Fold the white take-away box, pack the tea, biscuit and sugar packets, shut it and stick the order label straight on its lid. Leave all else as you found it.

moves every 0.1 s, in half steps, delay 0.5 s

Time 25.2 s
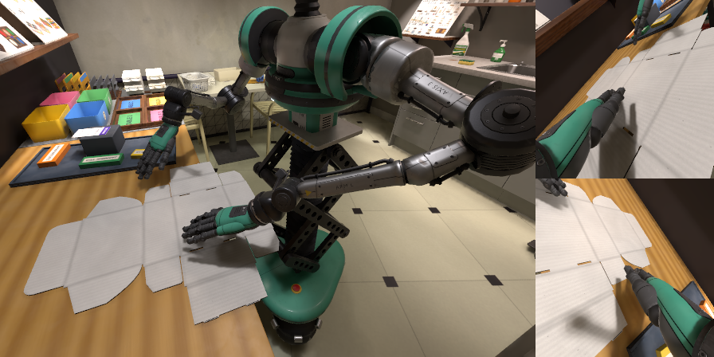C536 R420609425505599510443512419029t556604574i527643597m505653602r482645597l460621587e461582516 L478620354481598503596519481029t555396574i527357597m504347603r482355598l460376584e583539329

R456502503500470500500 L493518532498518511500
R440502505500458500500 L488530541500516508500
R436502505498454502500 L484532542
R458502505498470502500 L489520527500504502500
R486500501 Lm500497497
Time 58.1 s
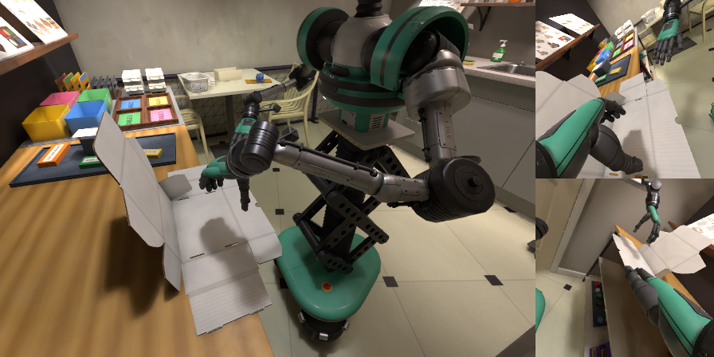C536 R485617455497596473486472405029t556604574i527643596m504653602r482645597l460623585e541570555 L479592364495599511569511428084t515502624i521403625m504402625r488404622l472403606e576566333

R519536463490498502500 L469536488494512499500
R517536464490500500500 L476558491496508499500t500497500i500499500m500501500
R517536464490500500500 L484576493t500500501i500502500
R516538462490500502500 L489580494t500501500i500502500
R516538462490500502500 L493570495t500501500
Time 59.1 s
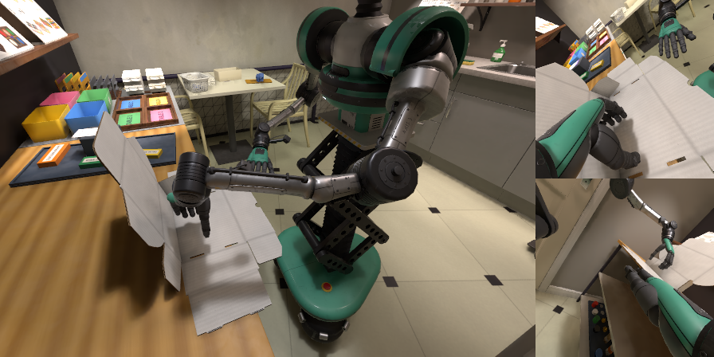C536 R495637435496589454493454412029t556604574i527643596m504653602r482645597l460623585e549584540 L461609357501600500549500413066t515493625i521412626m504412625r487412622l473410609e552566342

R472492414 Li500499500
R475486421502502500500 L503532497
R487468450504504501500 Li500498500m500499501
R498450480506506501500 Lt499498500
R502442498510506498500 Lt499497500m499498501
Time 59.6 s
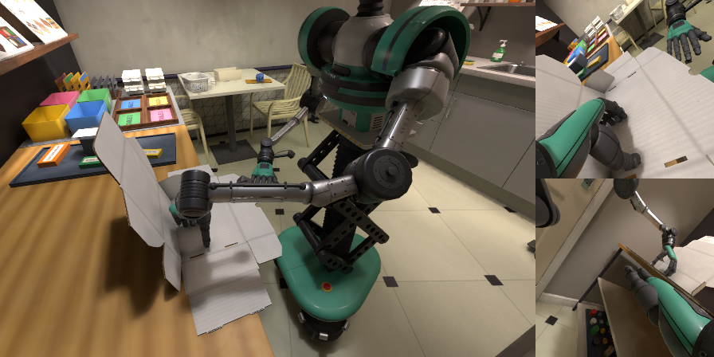C536 R499645424496585447493447415029t556604574i527643596m504653602r482645597l460623585e551591529 L460615357499600500549501413066t515495624i521414625m504414625r487412622l473410609e551567344

R500438498512508498500e520502500
R495434495512510499500r500501499e524506487 Li500497501
R486432493512510499500e516506478 Lt499496501
R476436491514508499500e498508470 Lm500498502
R465440487514506499500e478508464 Li500497500
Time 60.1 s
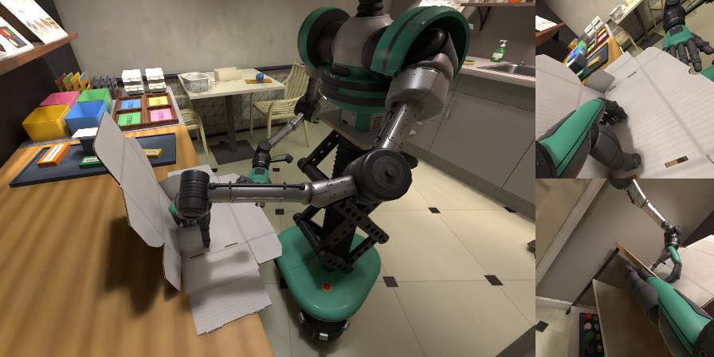C536 R495638409494586449491449414029t556604574i527643596m504653602r482645597l460623585e545594520 L460615357499600500549501413067t516495624i521414625m504413625r487412622l473410609e551567344

R456448485515502501500e461508459
R447454483517500503500
R441466482519498504500l497504495 Lm500498501
R437476481521498504500l496505494
R436488479524498505500l495505494e418486460
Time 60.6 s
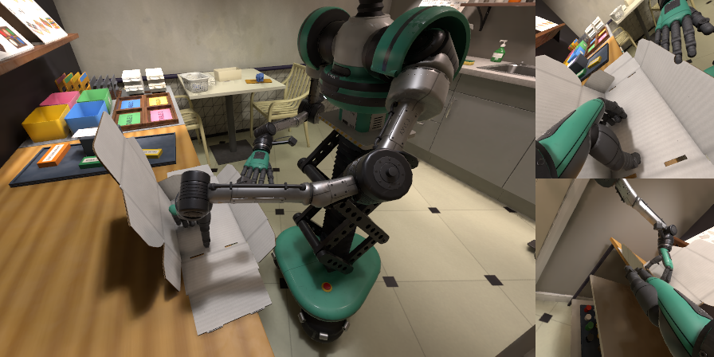C536 R494623409494592460483460410029t556604574i527643596m504653602r482644598l462619590e548596517 L460615357499600501549501413066t515494624i521413626m504412625r487412622l473410609e551567344

R439500480524498505500l495504495e416478471 Lt498497500
R446510485521498504500l497502497e433480475 Li500497499
R456516487515498501500l501500500e456484477
R466520487508500500500r496500500l502499502e472490485 Lt498496500
R475522489r495500500e480492494 Li500501500m501498501
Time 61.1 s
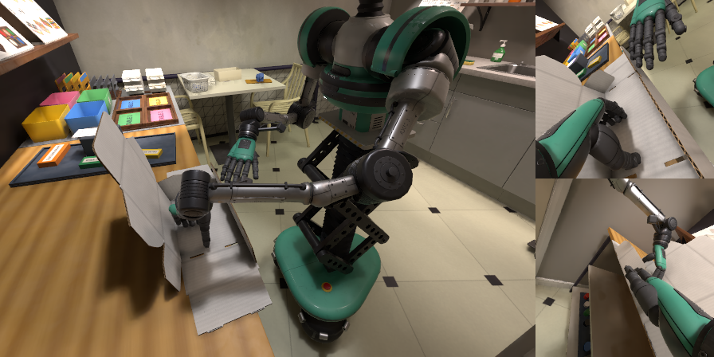C536 R482613406492597476484475405029t556604574i527643596m504653602r482645597l463622587e534596505 L460615357499600500549501413066t515494625i521413626m504413625r487412622l473410609e551568344

R484520493r495499501l501498502e487496499
Rm499500500r494499501l500499500 Li500502500
Rr492498502l500499501 Lt499495500i500502501
Rm498500500
Rr490498502 Li500503501m502497502
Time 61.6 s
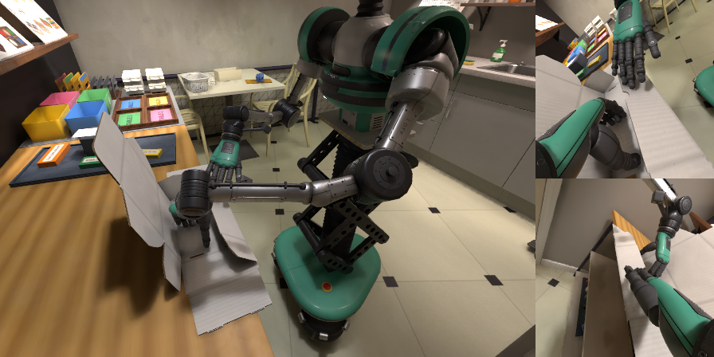C536 R470614403488599490487488402029t556604574i527643596m505653602r488645597l459625582e519592499 L460615357499600500549500413068t515495624i521410625m504413625r487412622l473410609e551568344

Rm497500500r490498503 Lt499494500
Rr489498503 Li500504500
Rr488498503
Rr488497502 Li500504500
Rr487495504 Lt499494501i500504500
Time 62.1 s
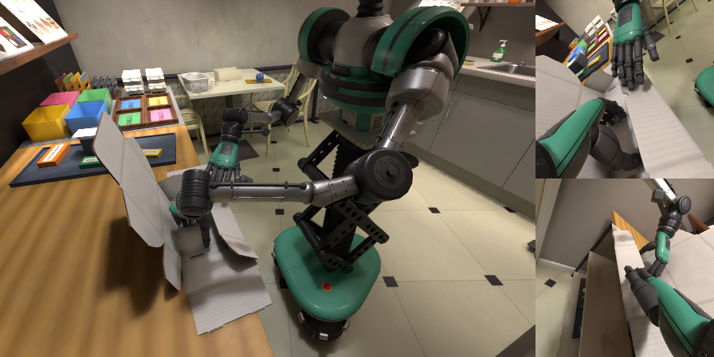C536 R470615403487598488488486402030t556604574i527643596m506653602r489646596l460623584e518592501 L460615357499600500549501413068t515495624i521411625m503413625r487412622l473410609e551568344

Rr486497502
R489514496509504494500 Li500504500
R487516499m500500499r485498500
Rm501500500r485498500
Rr485498499 Lt499494500i500502500
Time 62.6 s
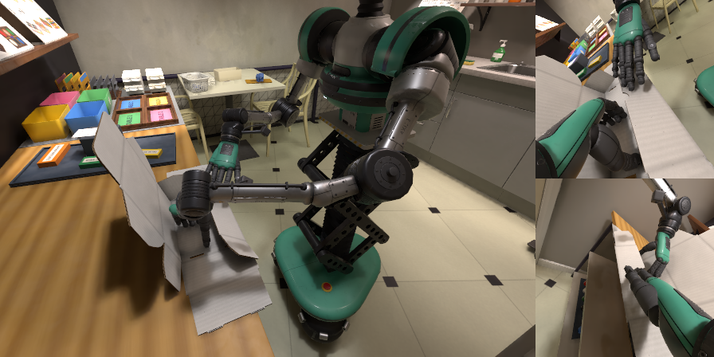C536 R470615402487598487488486402029t556604574i527643596m504653602r486646597l460623585e518592501 L460615357498600500550501413067t515495624i521412625m504413625r487412622l473410609e551568344

Rm501500500r485497499
Rr485497499 Lt500494500i500501500
Rr486494502
Rr486497500
Rm500499501r487497500
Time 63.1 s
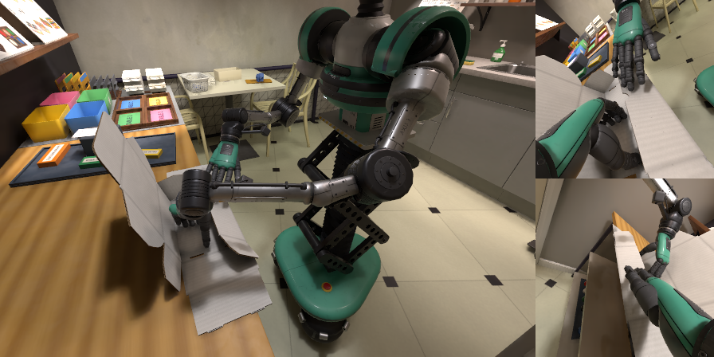C536 R470614402487598487489486402029t556604574i527643596m503653602r484645598l460623585e518592501 L460615357499600500550501413066t515494625i521414625m504412625r487412622l473410609e551568344

Rr488495504
Rm500499502
Rr488494506 Li499500501
Rr489494506
Rr489494506
Rm501500500r489494506
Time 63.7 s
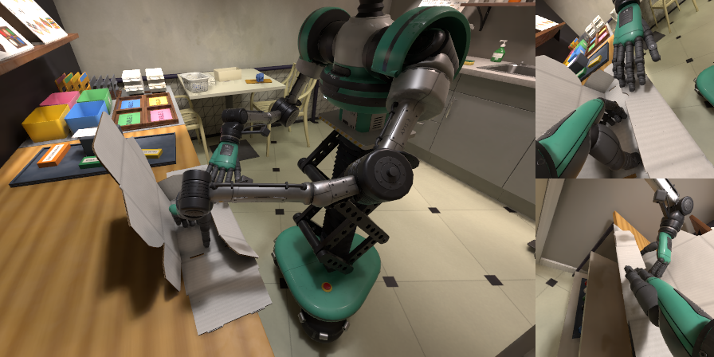C536 R470615402487598488489487401030t556604574i527643596m504654601r481646593l460623585e518592500 L460615357499600500550501413066t515494624i521414625m504412625r487412622l473410609e551568344

Rr489494506
Li500500499m501499501
Rr489495505
Rm499500500r490494506 Lm501500501
Rr490493507 Li500499500
Rr490492507
hold
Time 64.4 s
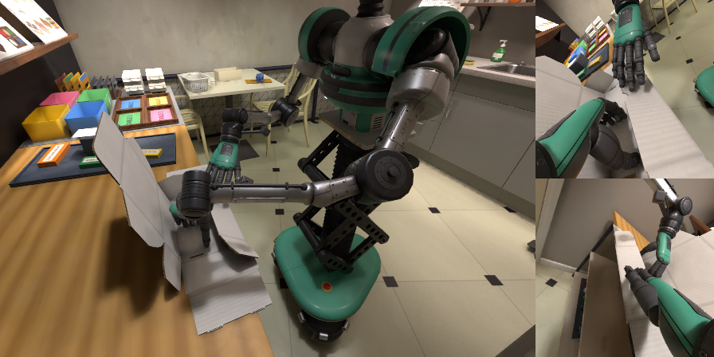C536 R470615402487598488489486402030t556604574i527643596m505653602r481646595l460623585e518592500 L460615357498600500549501413066t515493624i521413626m504412626r487412622l473410609e551568344

Rr491492507
hold
Li501499500m501500501
Rr491492507
Rr491492508
Lm501501501
Rr492492508
hold
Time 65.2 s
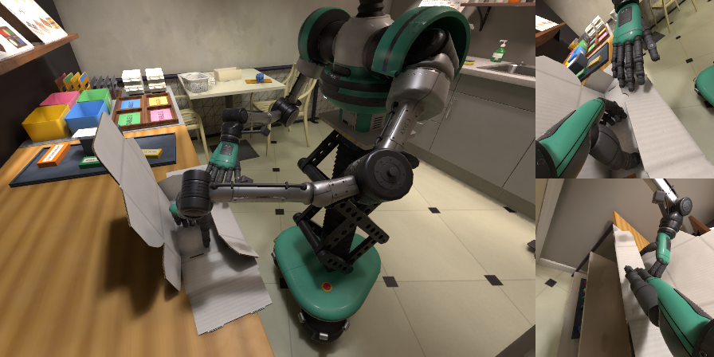C536 R470614402487598488489486402030t556604574i527643596m504653602r482645597l460623585e518592500 L460615357499600500549501413066t515494624i521413625m504412625r487412622l473410609e551568344

Rr492493507
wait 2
Rr491493506
Rr491493507 Lm500502502
Rr491493506
Rr491493506
Rr491492508
Rr491493506
Rr491493505 Li499500500
Rr491494505 Lt501494500m501502501
Rr491494504
Rr491494504
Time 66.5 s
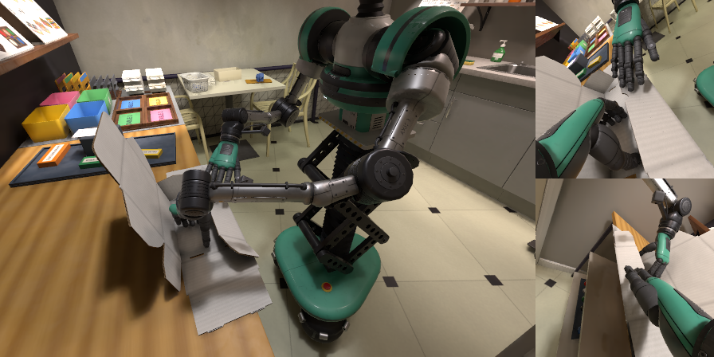C536 R470614402487598487489486402030t556604574i527643596m504653602r482644599l460623585e518592500 L460615357498600500549501413067t515494624i522412625m504412625r487412622l473410609e551568344

Rr491495502
Rr491496501
R490516500r491497501 Lt501493500i500501500
Rr491495503
Rm500501499r492493505 Li501501500
hold
Rm500501499r492495504
Rm500501498r492495505 Lt500492500
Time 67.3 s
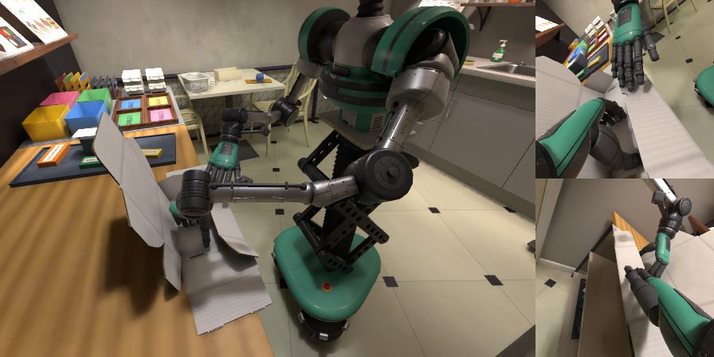C536 R470615402487598488489486402030t556604574i527643596m504653602r482645596l460623585e518592500 L460615357498600500549501413067t515494624i521412625m504412625r487412622l473410609e551568344

Rm500500499r492495506
Rm500500499 Lm500502501
Rm500498502 Lt500492501
Rr492494507
Li500501501
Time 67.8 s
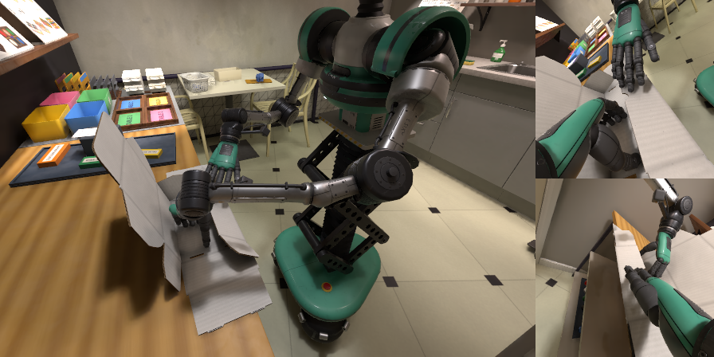C536 R470615402487598488489487402030t556604574i527643596m504655601r482645594l460623585e518591500 L460615357498600500549501413067t515494624i521413625m504412625r487412622l473410609e551568344

Rr492493507
Rr492493507
Rr492493507 Lt501492500i499501500
Rr492493508
hold
Rr492492508
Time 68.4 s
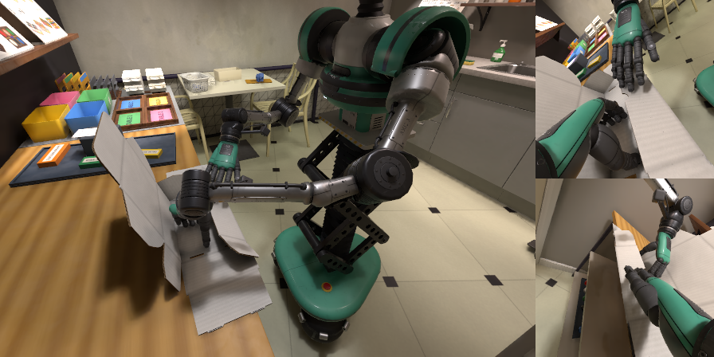C536 R470615402487598488489487402030t556604574i527643596m504653601r482646595l460623585e518591500 L460615357499600500549501413067t515494624i521413625m504412625r487412622l473410609e551568344

Rr492494506
Rr492493506
Rr492494506
Rr492494506
Rr492493506
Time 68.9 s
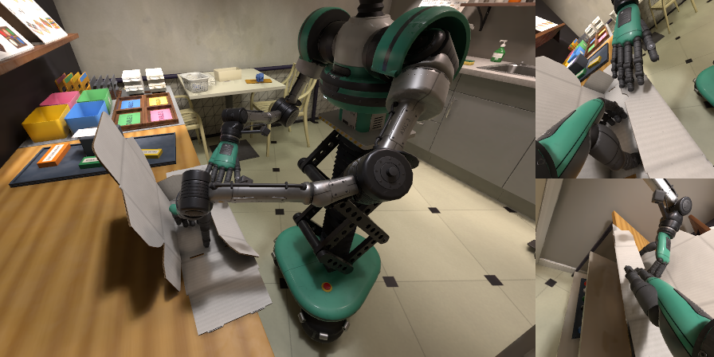C536 R470614402487598488488486402029t556604574i527643596m504653602r482646597l460623585e518592500 L460615357499600500549501413066t515494624i521413626m504412625r487412622l473410609e551568344

Rr492492507 Lm501502501
Rr492493506 Li500500499
Rr492492507 Lt501491500
hold
hold
Rr492492508 Li500500501
Lm501503501
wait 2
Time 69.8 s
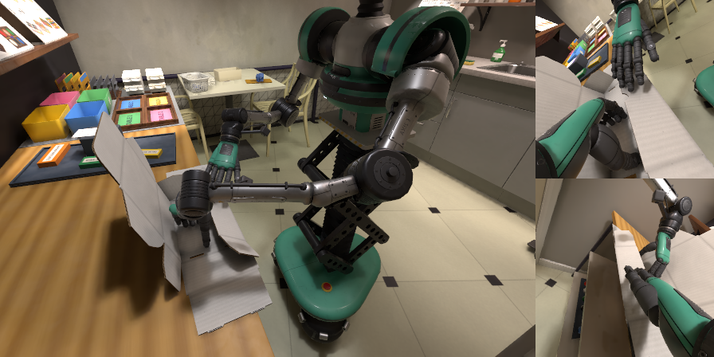C536 R470614402487598488488486402029t556604574i527643596m504653602r482645597l460623585e518592500 L460615357499600500549501413066t515494624i521413625m504412625r487412622l473410609e551568344

hold
hold
hold
hold
hold
Rr493491508 Lm501504501
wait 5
Li500500499
hold
Lm500504501
hold
Li500500501m500504501
hold
hold
hold
hold
R495514503r493492508 Lm501505501
R514504517498506492500
R538494533488506490500
R552496544479506490500
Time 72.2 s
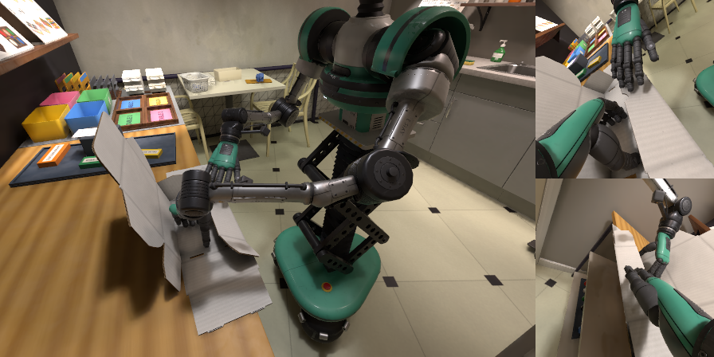C536 R470614402487598488488486402029t556604574i527643596m504653602r482644598l460623585e518591500 L460615357498600500549501413067t515494624i521412626m504412625r487412622l473410609e551568344

R557504549478506490500r499496504
R556520553478504490500r501497503
R552532554478502492500 Lm500504501
R547538557485502495500r505506495e570482579 Lt500490501
R537532560491502498500r505507493e558476570
R508488547503510497500r504505494e531484538 Li499500500
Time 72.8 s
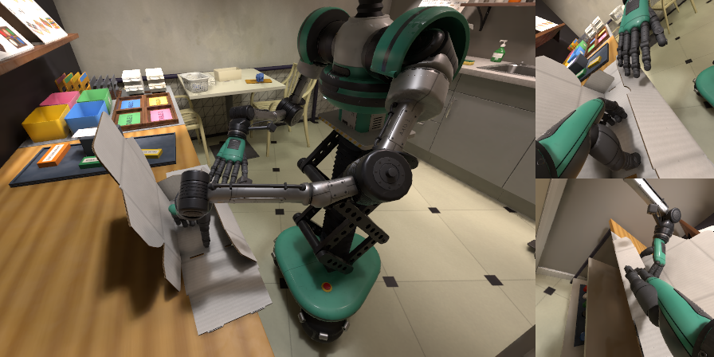C536 R477613407490597479486477404029t556604574i527643596m504653602r476638604l460623585e525594509 L460615357499600500549501413067t516494624i522413626m505413625r487412622l473410609e551568344

R478436533515520495500r502504496 Lt500490500i499500499
R460408525523524493500r501503496 Lt500495500m500503500
R457408521525526491500 Lt500494500i500502500m500502500
R450416513523528491500r500502498 Lt500490500i500505501m500503500
R442428504521528492500r500502497 Lt500492500i500504501m500502501
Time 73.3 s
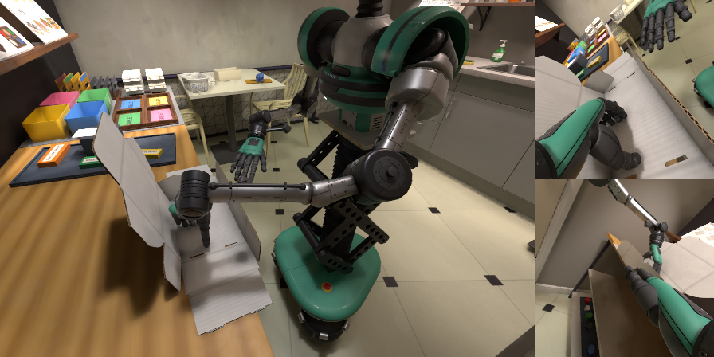C536 R490619422493593463482462409029t556604574i527643596m504653602r480641602l460623585e543591530 L460615357499600500549501413066t515494625i521413626m504413625r487412622l473410609e551568344

R429444493519530492500e423506426 Lt500494500i500503500m500501500
R419458484516532490500 Li500502500m500501500
R413464478514534491500 Lt500495500
R415472475513528493500 Lt500496500i500501500
R424500477502496498500
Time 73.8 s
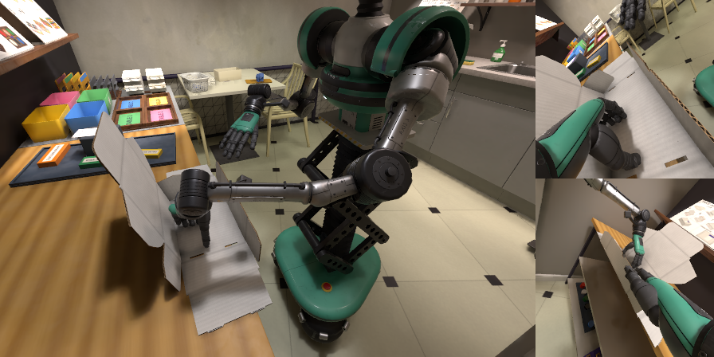C536 R483599430492598480461479410029t556604574i527643596m504653602r483643600l460623585e536592525 L460615357499600500549500413066t515495625i521413625m504413625r487412622l473410609e551568344

R433528484486460503500 Lt500497500
R437544491479442507500 Li500500501m500500501
R439546492477438507500
R438546489477438507500
R440546486477440507500e465480479
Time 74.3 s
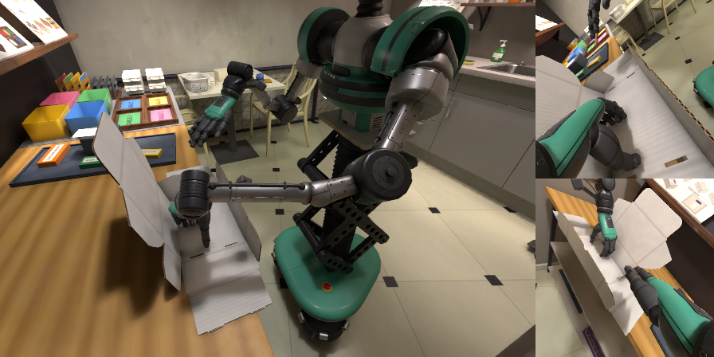C536 R463587428497600495437495423029t556604574i527643596m504653602r483642601l460623585e516590506 L460615357499600500549501413067t515495624i520413625m504413625r487412622l473410609e551568344

R449544480479448507500e466480464
R466542473483460506500 Lt500498501
R489540459490476502500
R509538455
R516536470
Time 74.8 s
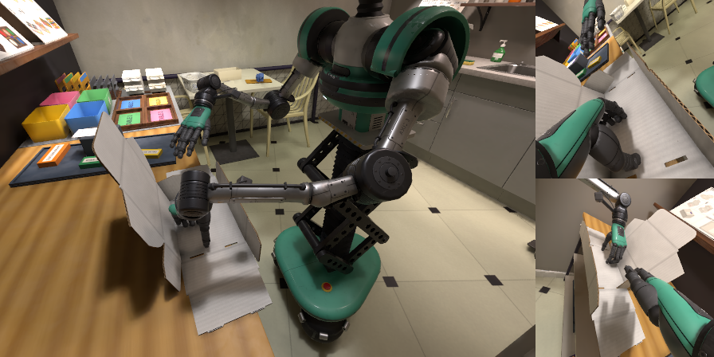C536 R447596424499598480478481404029t556604574i527643596m504653602r483642601l460623585e508585507 L460615357499600501549501413067t515495624i520413625m504413625r487412622l473410609e551568344

R516534490 Lt500497500
R517530504r500502498 Lt500495500i500501500m500501500
R518528508r499501498
R511520506r498500499
Rr498497503 Lt500496500
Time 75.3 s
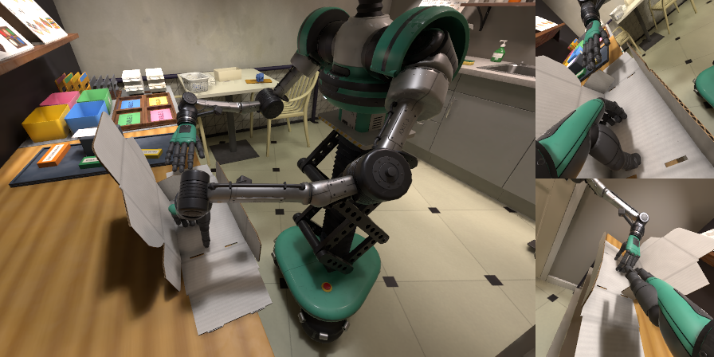C536 R441606416504595469509469405029t556604574i527643596m504653602r483642601l460623585e502582498 L460615357499600501549501413066t515495624i521414626m504413625r487412622l473410609e551568344

R496506499r497496503
Rr496500498 Lt500497500i501500500m500500501
R496508499r496500497
R496506499
R491498496r497498500
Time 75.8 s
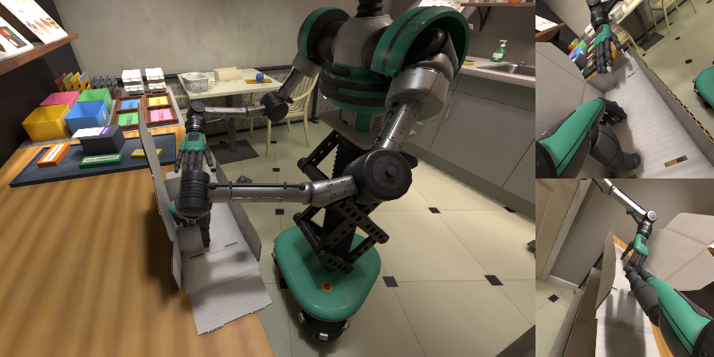C536 R447612416503595468509468406029t556604574i527643596m504653602r484646597l460623585e507585500 L460615357499600500549501413067t515495624i520413625m504413625r487412622l473410609e551568344

R489486494r499499500
R489480494r501501501 Lt500498500
R489478498r502501501
R492472510
R497464525
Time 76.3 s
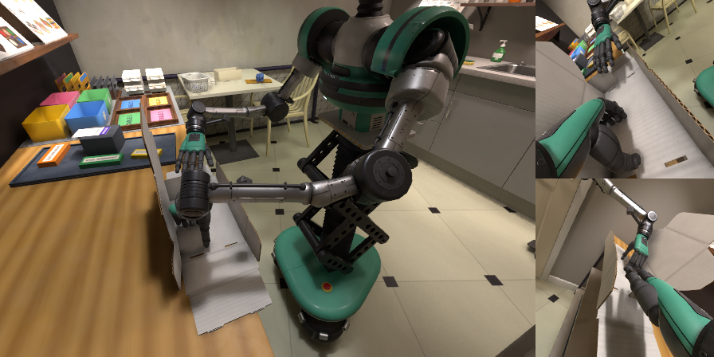C536 R447612416503595468509468406029t556604574i527643596m504653602r481645596l460623585e507586500 L460615357499600500549501413067t515495624i521413625m504413625r487412622l473410609e551568344

R507472554
R515486572500500500500
R512498555 Lt499498501
R502500520
hold
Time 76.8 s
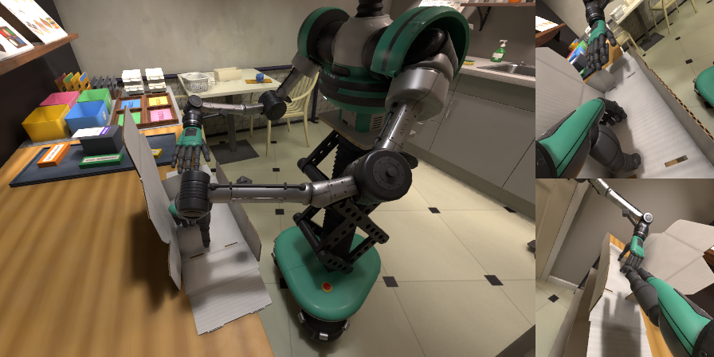C536 R445606417503595469509469405029t556604574i527643596m504653602r482645597l460623585e505584500 L460615357499600501549501413067t516495624i521413625m505413625r487412622l473410609e551568344

hold
hold
hold
R495504497
R495506495
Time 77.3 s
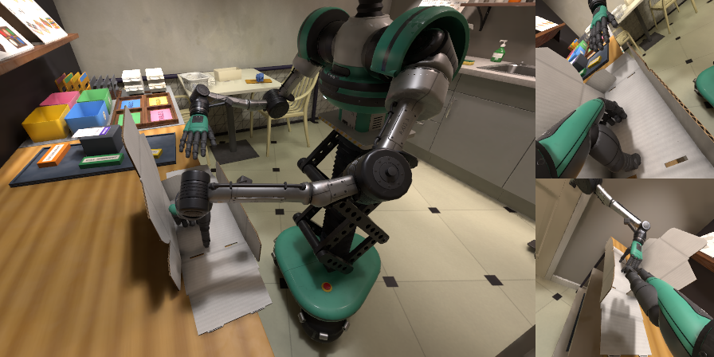C536 R448602429502595469509469405029t556604574i527643596m504653602r482645598l460623585e509585510 L460615357499600500549501413067t515495624i521414625m504413625r487412622l473410609e551568344

hold
hold
hold
Rt502499501i500499502
Rt517484510i498492509m500495505r501498502
Rt522456528i496480518m500483514r502490509l502497504
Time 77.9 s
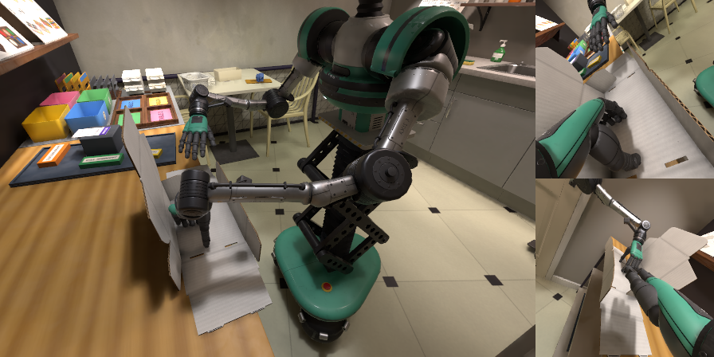C536 R448602429503595469509469405029t556604574i527643596m504653602r482645598l460623585e508585509 L460615357499600500549501413067t515495624i521414625m504413625r487412622l473410609e551568344

Rt503427543i495472522m500468520r503482514l505494507
Rt461411541i496473517m500463516r504473518l508489512
Rt441425522m500473509r503478513l509488511
Rt453456505i499490504m500485503r502485507l506491508
Rt477481497r501489504l503496504
Rt492493498l502495503
R501500496502504500500t497500500i500501500m500497500r500494502l502494504
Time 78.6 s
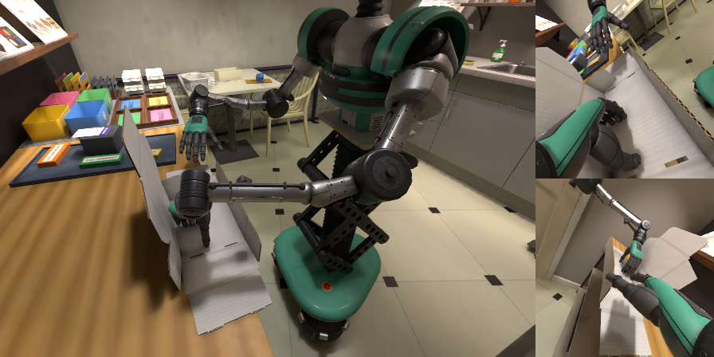C536 R448602429503595469509469405052t577563601i523625614m504635616r484635607l462620589e508585509 L460615357499600500549501413067t515495624i521414625m504413625r487412622l473410609e551568344

R512498498506510499500
R522496497508516498500t499504501i501499500m499495500r500495500l500498501
R526494499510518498500t499507502m500498501
R526494499509518496500t500501500i500499500m500498500r500499500
R524494499509516496500t500503501i500499500r500497500l500499501
